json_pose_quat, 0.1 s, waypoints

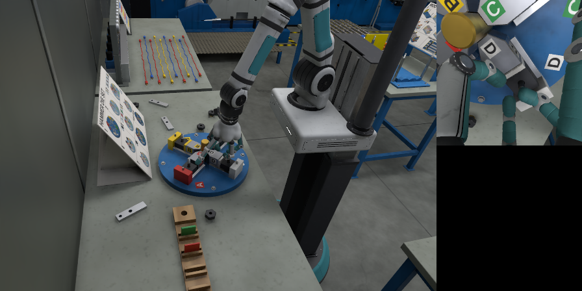R 386 96 100, 5 -4 -100, -76 65 -6, 23, tips 0 -20 132, 106 -35 135, 12 15 132, -11 16 133, -112 -36 130. Base. Camera 602 956 835, -17 -76 -62, -98 16 8
{"arm": {"position": [0.386, 0.096, 0.100], "rotation": [0.012, -0.416, 0.909, -0.029], "gripper": 0.023, "thumb": [0.000, -0.020, 0.132], "index": [0.106, -0.035, 0.135], "middle": [0.012, 0.015, 0.132], "ring": [-0.011, 0.016, 0.133], "little": [-0.112, -0.036, 0.130]}, "base": [0.000, 0.000, 0.000]}

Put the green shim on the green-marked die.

{"arm": {"position": [0.392, 0.106, 0.123], "rotation": [0.010, -0.421, 0.906, -0.029], "index": [0.109, -0.036, 0.132], "middle": [0.012, 0.016, 0.132], "ring": [-0.011, 0.015, 0.133], "little": [-0.113, -0.036, 0.129]}, "base": [0.000, 0.001, 0.000]}
